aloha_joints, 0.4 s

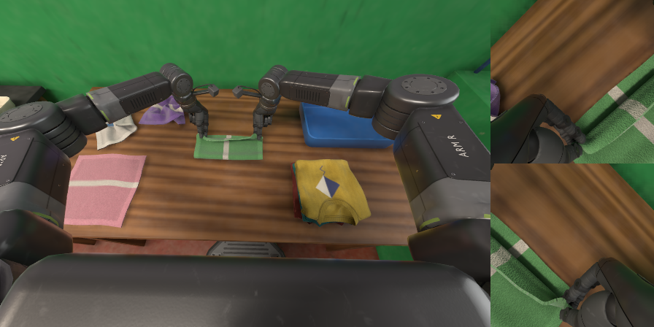R joints 87 17 -102 72 86 -68 50, 513 -39 39, -50 0 -87, 86 15 -49, 0, tips 16 35 125, 24 49 125, 7 52 125, -10 43 56, -22 42 51. L joints 78 36 -87 79 78 -75 37, 515 177 41, -50 0 -87, -86 14 50, 0, tips 13 -37 125, 25 -47 125, 7 -52 126, -10 -43 56, -22 -42 51. Torso joints 291. Base. Camera 84 2 564, 50 1 -87, 2 -100 0
[1.364, 0.624, -1.512, 1.381, 1.367, -1.304, 0.651, 0.00, 0.013, -0.037, 0.125, 0.025, -0.047, 0.125, 0.007, -0.052, 0.126, -0.010, -0.043, 0.056, -0.022, -0.042, 0.051, 1.516, 0.299, -1.776, 1.263, 1.499, -1.180, 0.867, 0.00, 0.016, 0.035, 0.125, 0.024, 0.049, 0.125, 0.007, 0.052, 0.125, -0.010, 0.043, 0.056, -0.022, 0.042, 0.051, 0.291, 0.000, 0.000, 0.000]

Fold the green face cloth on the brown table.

[1.361, 0.620, -1.511, 1.371, 1.371, -1.307, 0.646, 0.00, 0.020, -0.074, 0.106, 0.018, -0.031, 0.116, 0.004, -0.032, 0.115, -0.010, -0.043, 0.056, -0.022, -0.042, 0.051, 1.511, 0.299, -1.775, 1.256, 1.503, -1.183, 0.868, 0.00, 0.020, 0.073, 0.106, 0.017, 0.031, 0.117, 0.005, 0.036, 0.115, -0.010, 0.043, 0.056, -0.021, 0.041, 0.052, 0.291, 0.000, 0.000, 0.000]
